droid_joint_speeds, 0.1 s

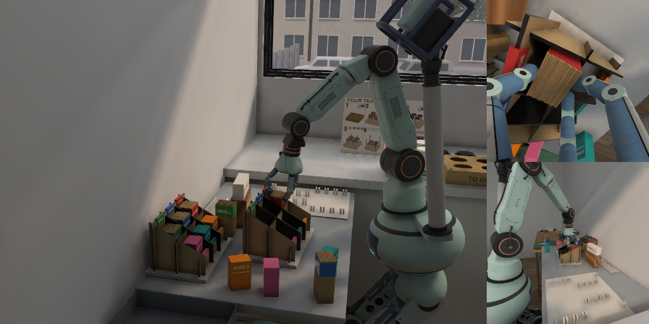R joints -18 4 119 -9 43 -141, 385 108 150, 11 -2 -99, -96 26 -12, 35, tips 0 -49 147, 12 7 147, -12 7 147. Torso joints 252. Base. Camera 451 1712 750, 4 -96 -29, -100 -5 1

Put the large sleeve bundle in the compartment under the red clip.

[-0.01, 0.05, 0.03, -0.02, -0.07, 0.03, 0.86, 0.000, 0.000, 0.000, 0.000, 0.000, 0.000, 0.000, 0.000, 0.000, 0.000, 0.000, 0.000, 0.00]
